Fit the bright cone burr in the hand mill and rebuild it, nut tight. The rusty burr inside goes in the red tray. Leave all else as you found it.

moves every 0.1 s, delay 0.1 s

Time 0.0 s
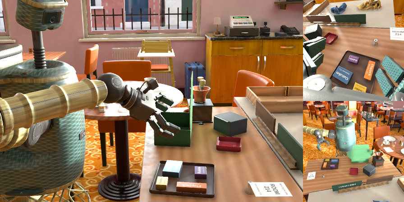C517 R517600507578554531509540409112e383573408

hold
R500498501
R500493501e500493500
R500486500e500486500
R500479501e500480500
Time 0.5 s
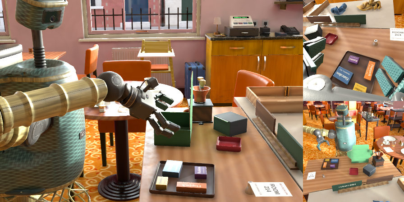C517 R517598507578554531509540409112e383572408

R500475501e500478501
R500475500e500478501
R500476500e500478500
R500478501e500478500
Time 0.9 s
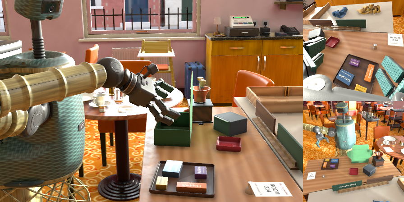C517 R517588507578554531509540409112e383563408

R500480501e500479500
R500480501e500479500
R500480501e500479500
R500481501e500481500
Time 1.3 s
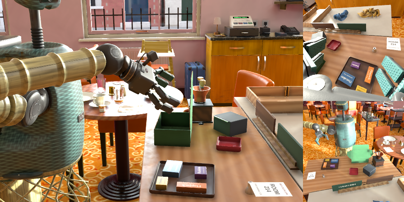C517 R517579507578554531509540409112e383553408

R500481500e500482500
R500480500e500481500
R500480501e500480500
R500481501e500481500
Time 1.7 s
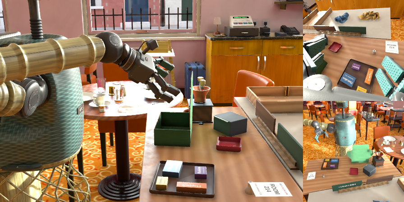C517 R517570507578554531509540409112e382545408

R500485501e500483499
R500491500e501488499
hold
hold
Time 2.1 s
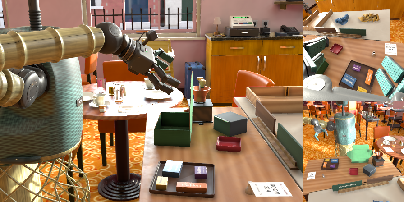C517 R517565507578554531509540409112e383538408

R500500501
hold
hold
B499500503
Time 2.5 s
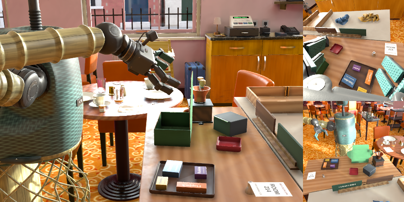C517 R517565507578554531509540409112e383538408

B496500513
B491500526
R501499502 B486500540
R500499503 B483499552
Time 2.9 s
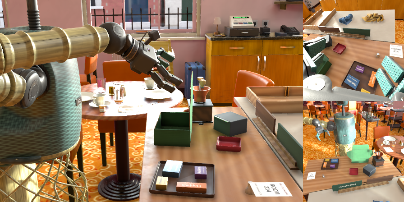C517 R518565515577554536514540410112e388538409

B480499562
B477499568
R500499501 B475498573
B474498576
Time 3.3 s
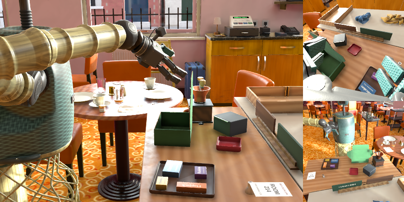C517 R521565543569554549530540414112e411537414

B474498574
B476498569
B479499563
B481499554
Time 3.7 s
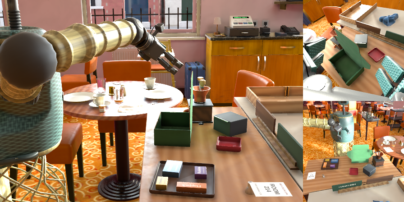C517 R517565576556554563548540422112e439537426

B485499544
R499500499 B489499533
R500500499 B494500518
hold
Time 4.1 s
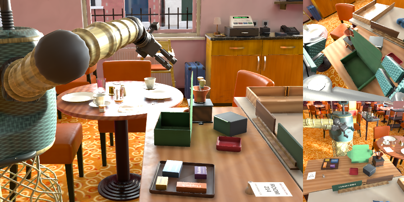C517 R512565593548554569557540429112e454537436

R500499499
hold
hold
hold
hold
